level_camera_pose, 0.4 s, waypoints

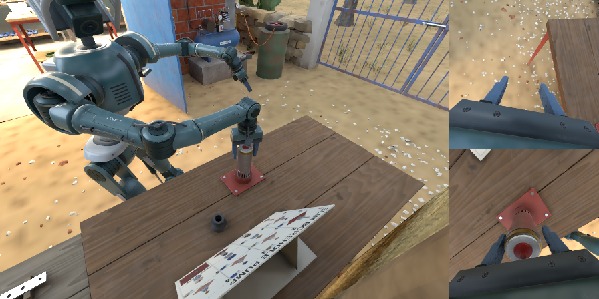R 76 571 578, -1 100 -1, -98 -1 -18, 71. L 125 529 1073, 49 86 11, 23 -1 -97, 64. Base. Camera 725, 0 69 73, 100 1 0
R519643394499600499402499482071 L531632518549586511523499403064 B500500500

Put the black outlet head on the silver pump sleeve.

R516630402500600499405499468071
